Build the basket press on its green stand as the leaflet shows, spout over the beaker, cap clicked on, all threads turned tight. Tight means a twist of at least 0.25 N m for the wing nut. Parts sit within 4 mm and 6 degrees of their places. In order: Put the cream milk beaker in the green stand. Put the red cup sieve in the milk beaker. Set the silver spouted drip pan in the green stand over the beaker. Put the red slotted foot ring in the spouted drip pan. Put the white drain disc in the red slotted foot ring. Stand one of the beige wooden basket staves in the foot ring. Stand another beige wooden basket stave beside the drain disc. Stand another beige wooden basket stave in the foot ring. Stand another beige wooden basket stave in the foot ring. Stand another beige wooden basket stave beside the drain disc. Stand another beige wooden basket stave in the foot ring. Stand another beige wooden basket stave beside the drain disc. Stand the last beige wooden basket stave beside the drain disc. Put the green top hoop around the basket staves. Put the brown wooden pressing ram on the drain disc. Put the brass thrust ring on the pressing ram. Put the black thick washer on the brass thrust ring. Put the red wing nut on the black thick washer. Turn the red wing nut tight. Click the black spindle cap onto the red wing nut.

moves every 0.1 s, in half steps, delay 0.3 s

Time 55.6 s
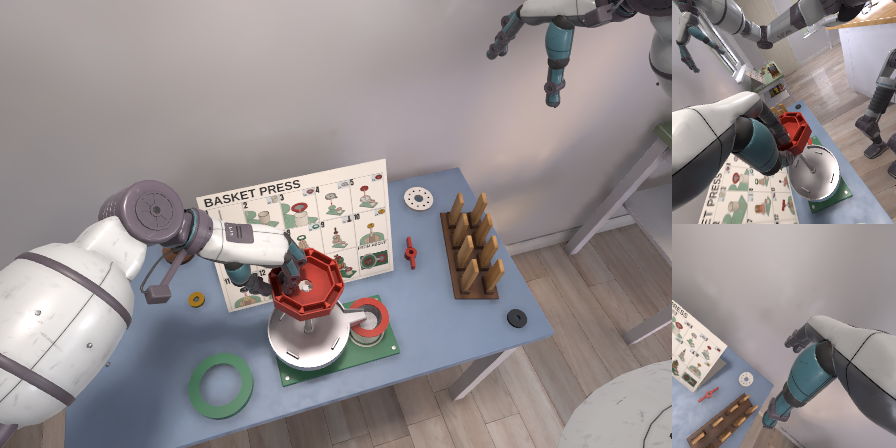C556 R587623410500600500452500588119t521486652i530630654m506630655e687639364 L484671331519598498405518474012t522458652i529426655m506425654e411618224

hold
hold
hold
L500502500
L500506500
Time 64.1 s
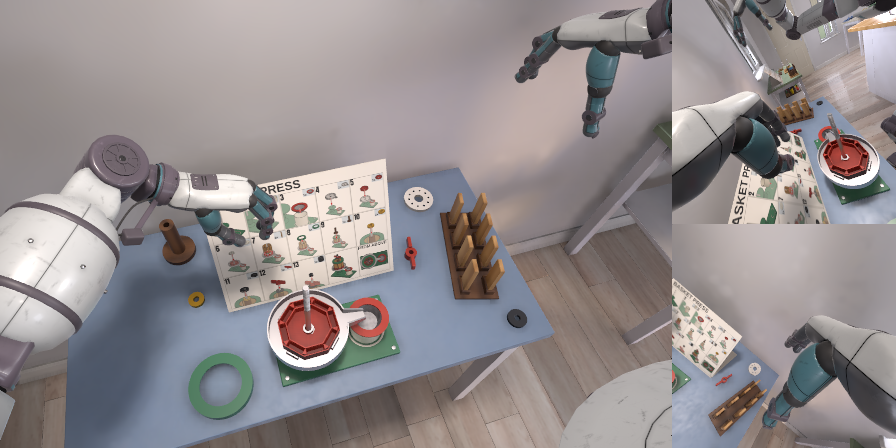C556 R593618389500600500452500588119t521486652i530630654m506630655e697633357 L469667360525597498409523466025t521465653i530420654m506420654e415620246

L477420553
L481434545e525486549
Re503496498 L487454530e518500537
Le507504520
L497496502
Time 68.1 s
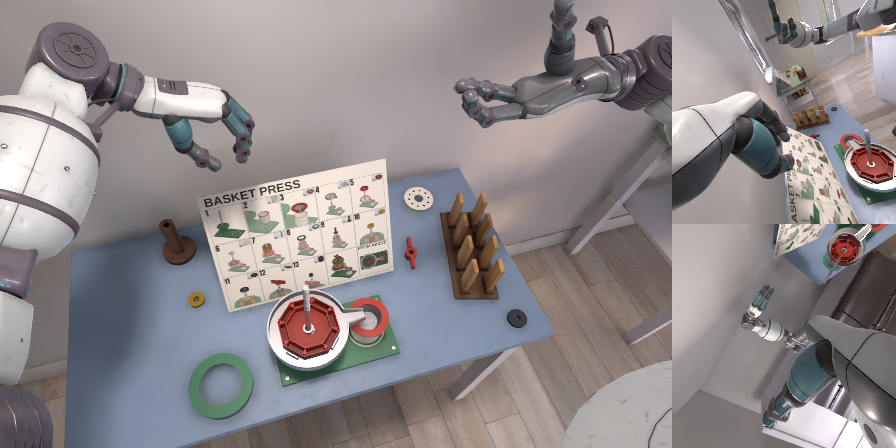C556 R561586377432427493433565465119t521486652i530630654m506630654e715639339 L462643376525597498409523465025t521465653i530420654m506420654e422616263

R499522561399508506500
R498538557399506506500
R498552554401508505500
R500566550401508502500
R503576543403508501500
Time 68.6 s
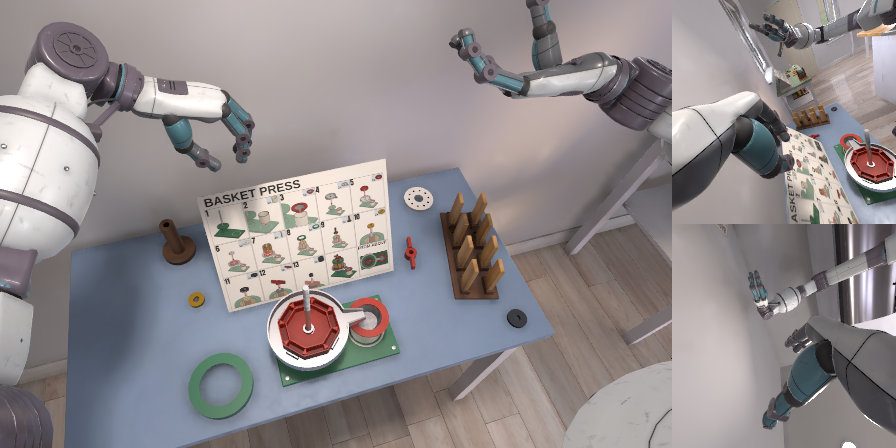C556 R562590397439448560426512434119t521486652i530630654m506630654e716639337 L462643376525597498409523465025t521465653i530420654m506420654e422616263

R507584535403510498500
R509590526405512497500
R512592516409512496500
R515594506412512494500
R518588497416512492500
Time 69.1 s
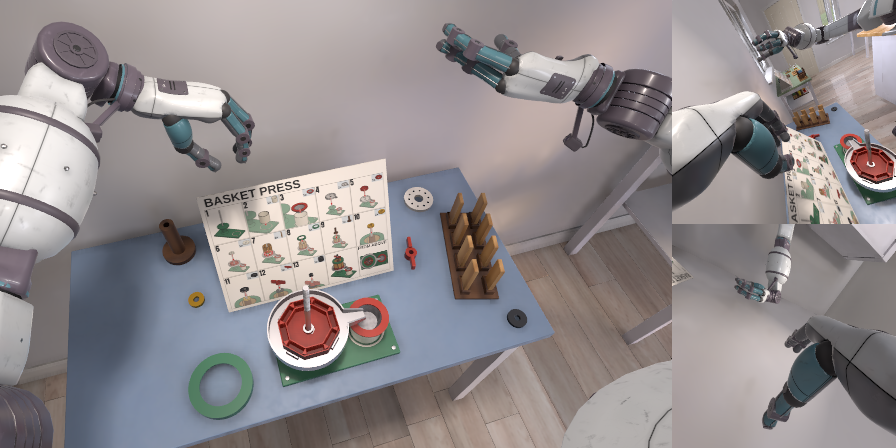C556 R563613409446515583420459455119t521486652i530630654m506630654e717640337 L462643376525597498409523465025t521465653i530420654m506420654e422616263

R520582490420514491500
R522574483427514490500
R524566479432512489500
R526558475436512489500
R528550474440510488500
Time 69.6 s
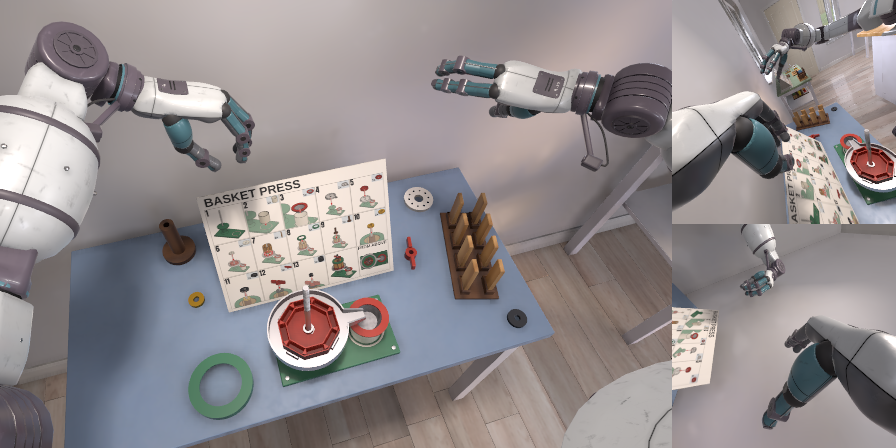C556 R568639406458572554415448503119t521486652i530630654m506630654e716640337 L462643376525597498409523465025t521465653i530420654m506420654e422616263

R528542474447510487500
R526536475452510486500
R525530473455508487500
R525522476460506488500
R523516477464506490500
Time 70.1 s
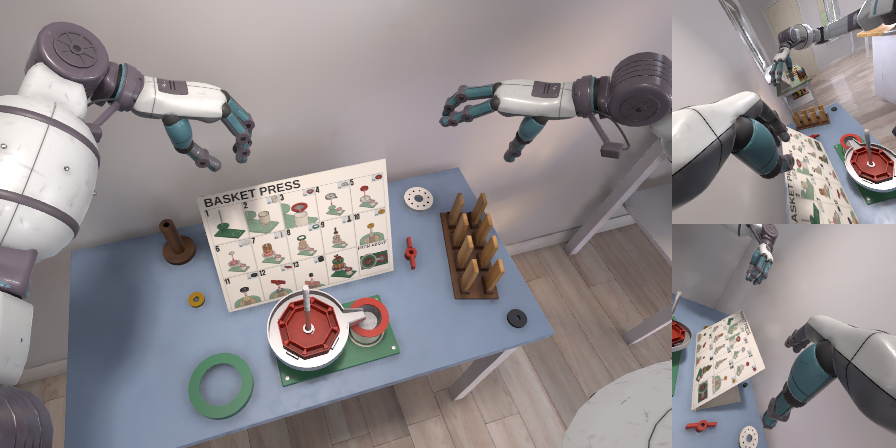C556 R576653397470594514412467534119t521486652i530630654m506630654e716640338 L462643376525597498409523465025t521465653i530420654m506420654e422616263

R521514479470506490500
R519510483473504491500
R518506484476502491500
R515504486481502492500
R512504489485502494500
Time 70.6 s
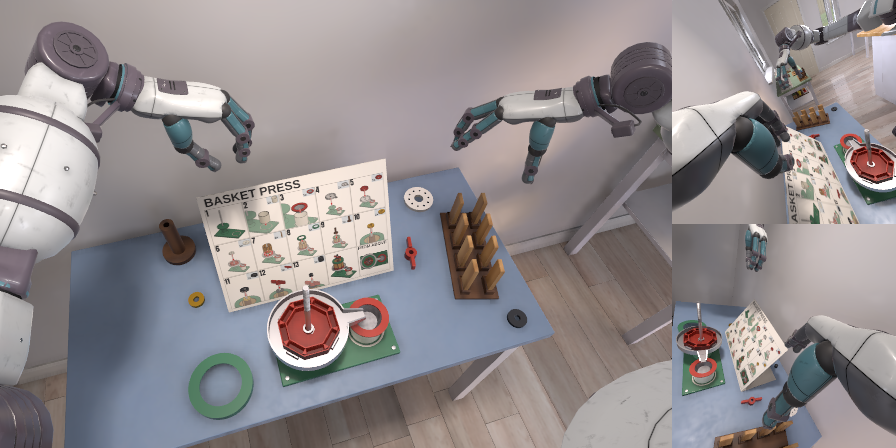C556 R583657390479597485412488546119t521486652i530630654m506630654e715641339 L462643376525597498409523465025t521465653i530420654m506420654e422616263

R508502491489502496500
R505502494493502498500
R503500498496500498500
hold
hold
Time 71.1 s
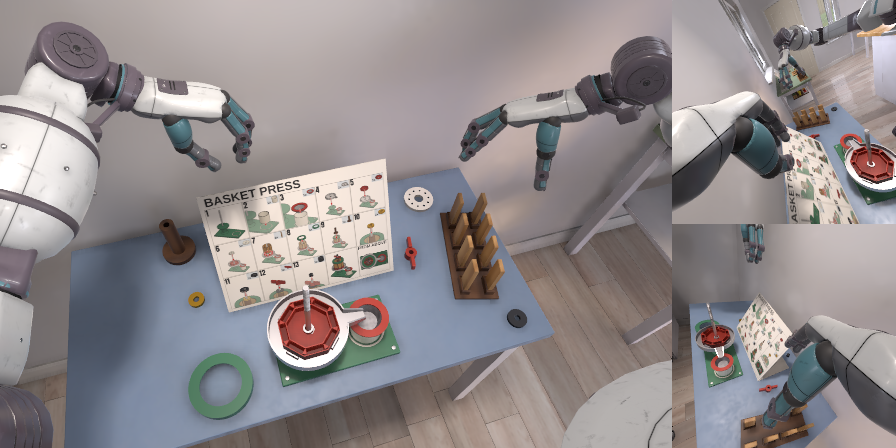C556 R585658387483595473412498548119t521486652i530630654m506630654e714641340 L462643376525597498409523465025t521465653i530420654m506420654e422616263

hold
Ri499500500m500495500
Ri497500500m500471496
Ri494500499m501439476
Ri493500499m502437452
Rm502459448
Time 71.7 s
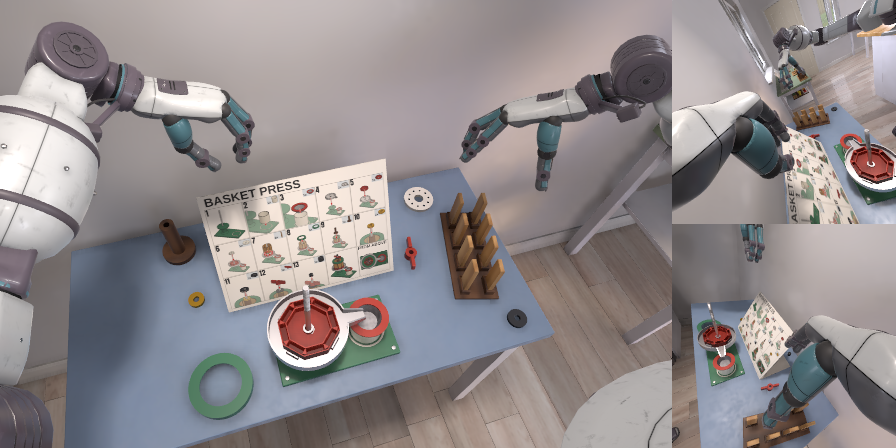C556 R586658387484595472412499548119t521486652i529630654m506627654e714641340 L462643376525597498409523465025t521465653i530420654m506420654e422616263

Rm502484468
hold
Rm500498493
hold
hold
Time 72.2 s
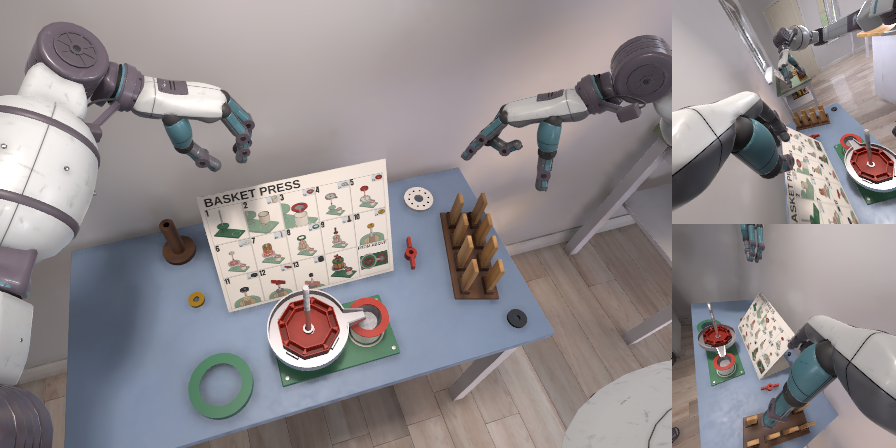C556 R586658387484595472412499548086t522486652i522629653m508556599e714641340 L462643376525597498409523465025t521465653i530420654m506420654e422616263

hold
hold
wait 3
R490518520t500501500i500492502
R480538540t500505501i500488502e478516524
R471558560t500508501e468524534
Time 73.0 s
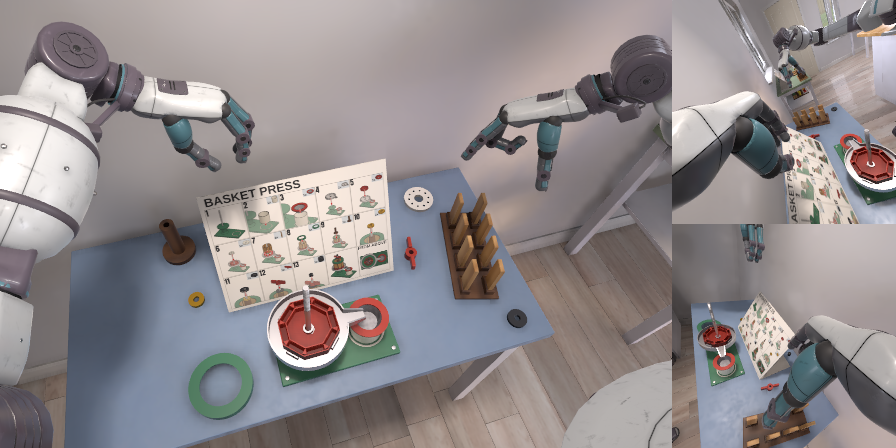C556 R586658387484595472412499548086t522486652i522629653m508555593e714641340 L462643376525597498409523465025t521465653i530420654m506420654e422616263

R467566573t500509501i500494500
R464574575t500507500
R466576574t499506500
R468580570t500504501i500496501m500500499
R469584569t500502500i499500500m501500500
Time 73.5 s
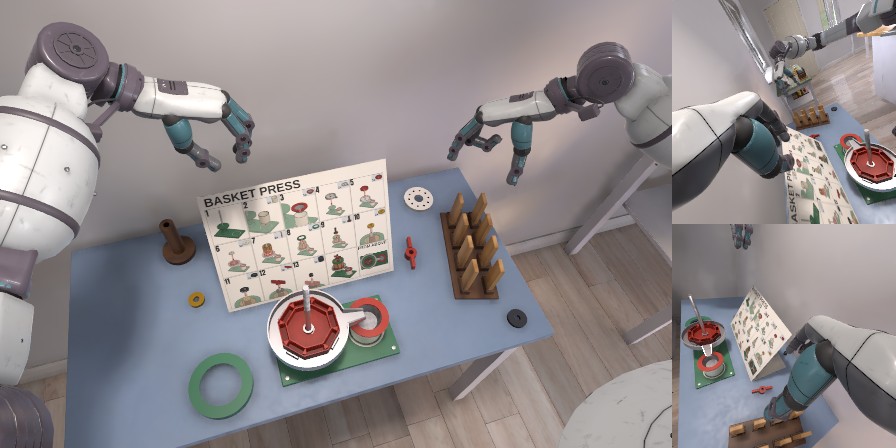C556 R578672402484595472412500548069t522497653i522616654m508555593e705649349 L462643376525597498409522465025t521465653i530420654m506420654e422616263

R470588566
R471590565e457538526
R475596559i500501500e460536520
R478598554
R485600549
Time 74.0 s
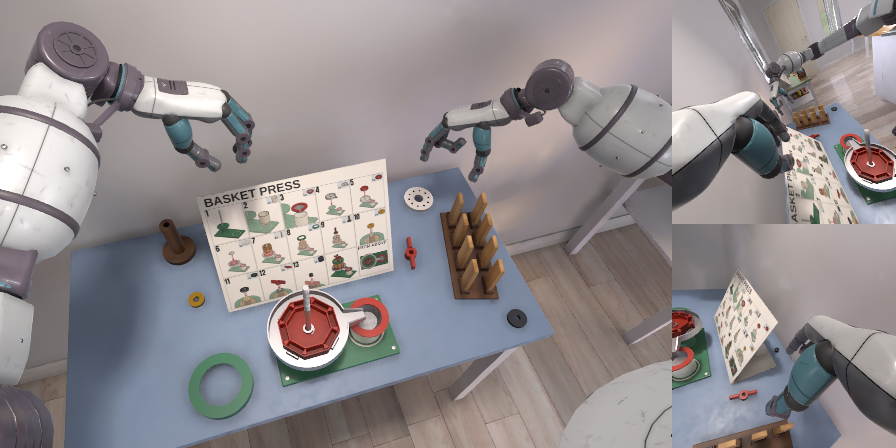C556 R570695420484594471412500548065t522500653i521616654m509555593e692660357 L462643376525597498409522465025t521465653i530420654m506420654e422616263

R491602547
R498604544
R503606543e469536506
R510604543
R514598542
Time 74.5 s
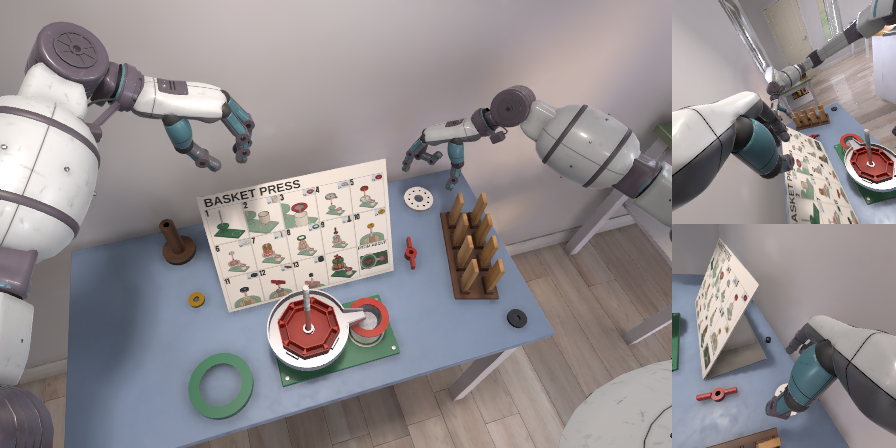C556 R566721433484594471412500548065t522500653i521616655m509555593e681672361 L462643376525597498409522465025t521465653i530420654m506420654e422616263

R512584536
R512564529
R508534517502502499500
hold
R500498500
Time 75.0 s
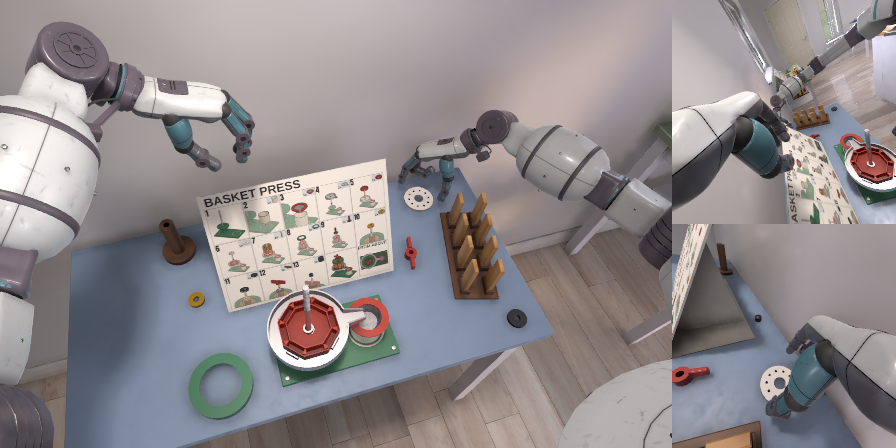C556 R569744443484595472412499548065t522500653i521616655m509555593e673681362 L462643376525597498409522465025t521465653i530420654m506420654e422616263

hold
R500504500
R499516498
R496530495
R498534494
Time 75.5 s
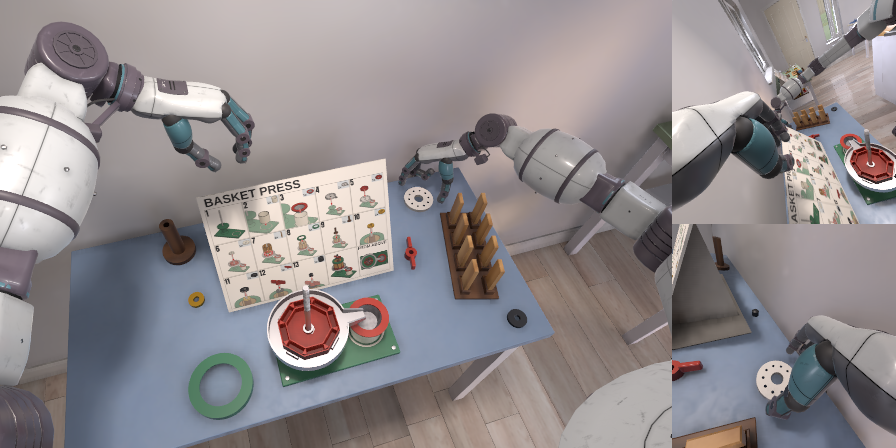C556 R569746443484595472412499548065t522500653i521616655m509555593e673681362 L462643376525597498409523465025t521465653i530420654m506420654e422616263

R499528496
R500516500
R500510500
hold
hold
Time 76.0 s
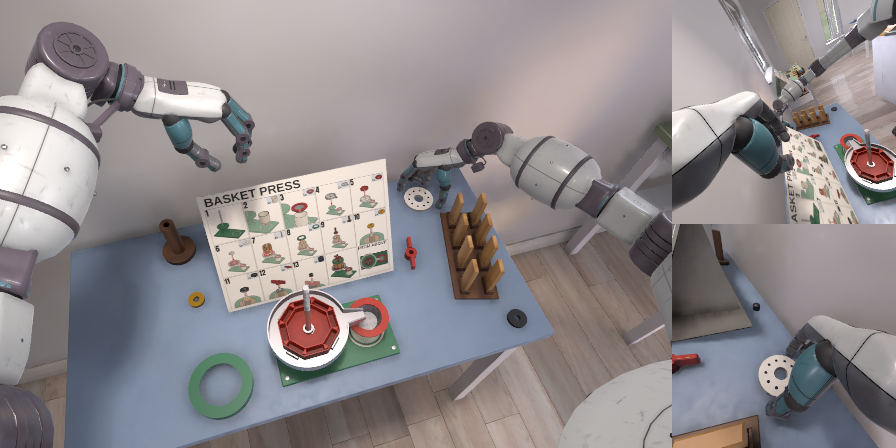C556 R569751443484595472412500548065t522500653i521616655m509555593e671684361 L462643376525597498409523465025t521465653i530420654m506420654e422616263

Rt499505500i500496500
R500508497500500503500t499507500i500495500
Ri500495500
Rt499508500i500494500
Ri500494500
R497508500t499508500i500494500
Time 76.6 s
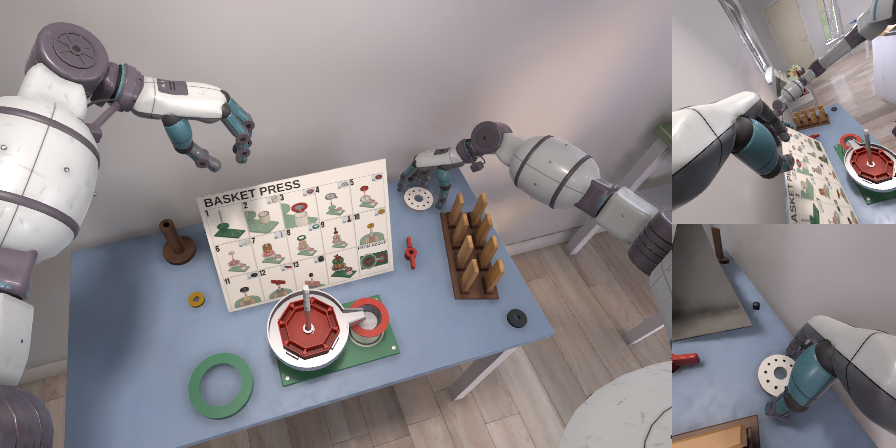C556 R569752442485595472412500548063t522501653i521613654m509555593e671684361 L462643376525597498409523465025t521465653i530420654m506420654e422616263

Rt499508501i500494500
Rt499508501i500494500
Ri500494500
Ri500494500
Rt499502500i500499500
Rt499505500i501497500m499500499
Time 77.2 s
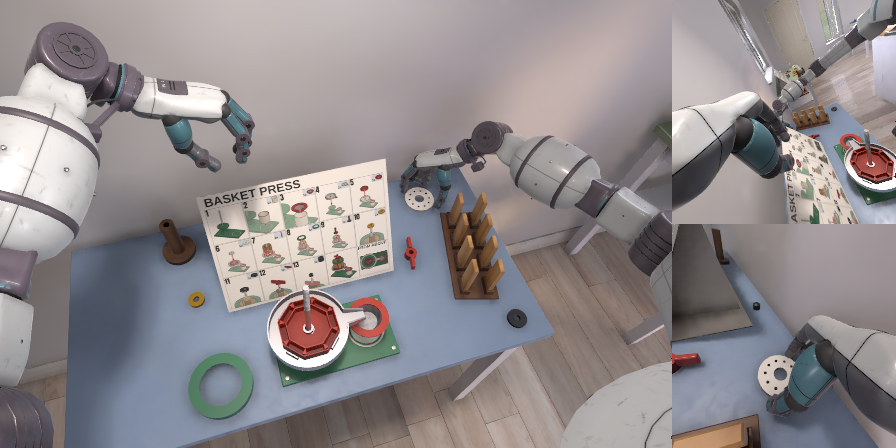C556 R569751442485595472412500548054t523505653i521604654m509555593e671684361 L462643376525597498409523465025t521465653i530420654m506420654e422616263

Rt499509500i501493500m500500496
Rt499511500i501492500
Rt499512500m500500496
Ri500492500m500500496
R499504498m500500496
R499494498m500500496
R499482498e508488501
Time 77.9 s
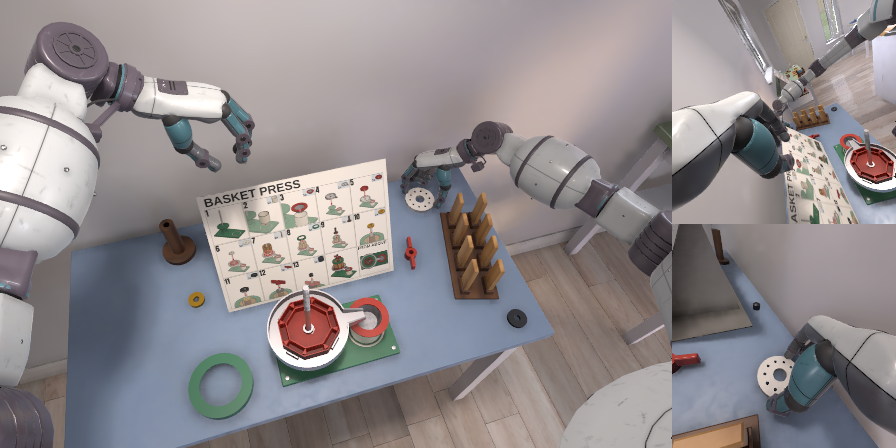C556 R569751442484595472412500548052t523505653i522601655m509555588e671684361 L462643376525597498409523465025t521465653i530420654m506420654e422616263

R499470498t500511500i501491499m500500496e513482500
R498452491e518476501
R498432481m500500496
R495410474
R492402466t502511501i501491500m500501498
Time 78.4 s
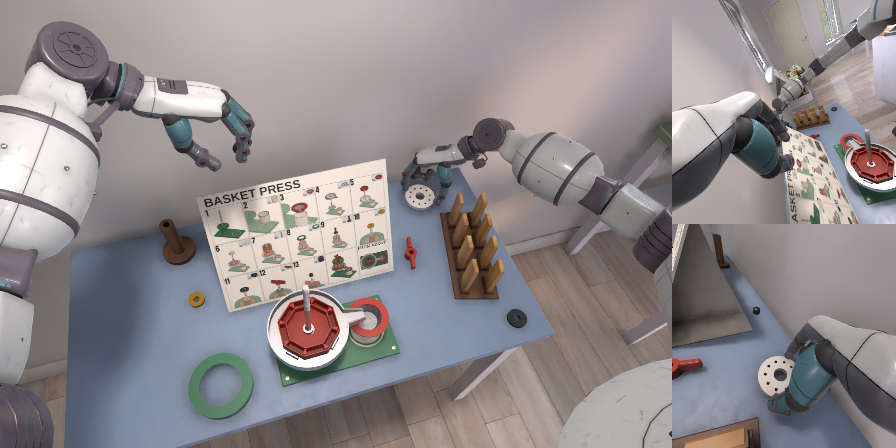C556 R569746441484595472412499548051t521507653i521602654m509555582e674681361 L462643376525597498409523465025t521465653i530420654m506420654e422616263

R488400458
R486398455e530458497
R481400449e526460498
R479404443e523462497
R477412437t499508499i501492499e520468497
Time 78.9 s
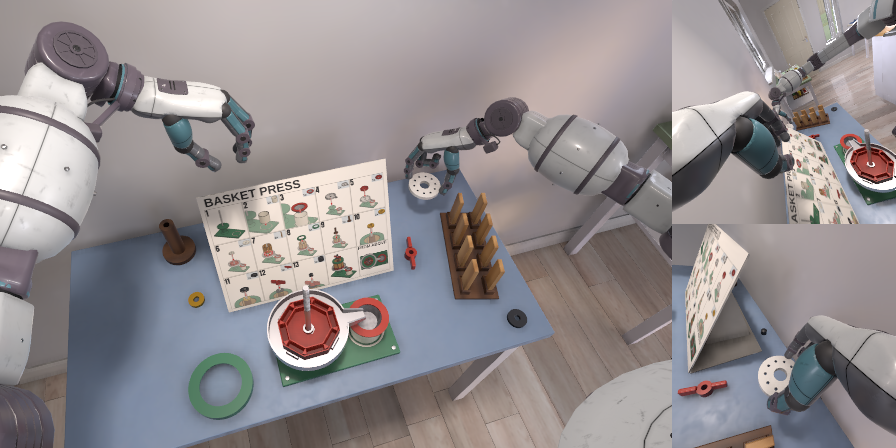C556 R566721432484595473413499549051t522508654i521602655m509556579e683671360 L462643376525597498409523465025t521465653i530420654m506420654e422616263

R473414435t498507499i500493499e516472498
R478434444t498500500i499499501m500499514e510478500
R487466470t499501500i500499501
Rt500503500i500498501
Rt500505500i501495500
